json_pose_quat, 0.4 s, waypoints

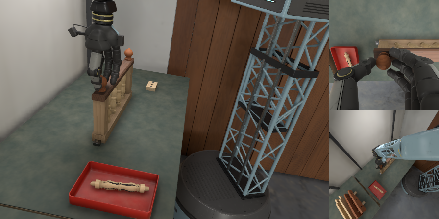R 735 187 237, 0 -1 -100, -42 -91 0, 40, tips 0 -32 177, 30 20 177, 0 31 178, -30 19 177. Camera 772 955 571, -28 -83 -49, -96 25 13
{"arm": {"position": [0.735, 0.187, 0.237], "rotation": [0.003, 0.976, -0.218, 0.003], "gripper": 0.040, "thumb": [0.000, -0.032, 0.177], "index": [0.030, 0.020, 0.177], "middle": [0.000, 0.031, 0.178], "ring": [-0.030, 0.019, 0.177]}}

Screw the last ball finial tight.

{"arm": {"position": [0.736, 0.187, 0.239], "rotation": [0.002, 0.985, 0.170, 0.004], "gripper": 0.050, "thumb": [0.000, -0.036, 0.176], "index": [0.030, 0.032, 0.178], "middle": [0.000, 0.037, 0.178], "ring": [-0.030, 0.033, 0.178]}}
